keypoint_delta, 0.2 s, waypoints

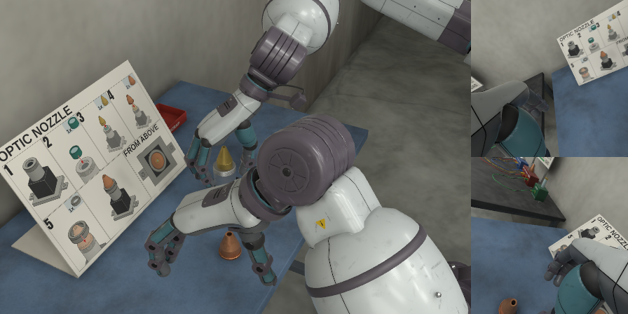R -37 685 836, 1 100 0, -95 1 -30, 54, tips 21 21 153, 33 95 155, 9 95 154. L -42 578 503, 0 100 0, 97 0 -24, 119, tips 21 14 152, 30 -130 154, 6 -130 154. Base. Camera 1674, -2 61 79, 100 3 0

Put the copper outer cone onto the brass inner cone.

R504544469502500501494500498t500500500i500499500m500500500 L500500500500500501500500501 B500500500
